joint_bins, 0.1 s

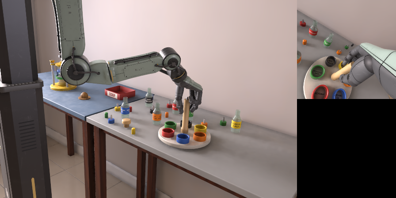R joints 22 -5 107 13 -67 -22, 525 -109 135, 0 0 -100, 100 -2 0, 32, tips 19 30 149, 31 82 150, 8 81 150, -13 48 80. Torso joints 825. Base. Camera -277 -937 561, 56 77 -32, 82 -58 4

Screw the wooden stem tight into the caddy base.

134 133 122 144 118 99 72 128 128 128 128 128 128 128 128 128 128 128 128 128 128 128 128
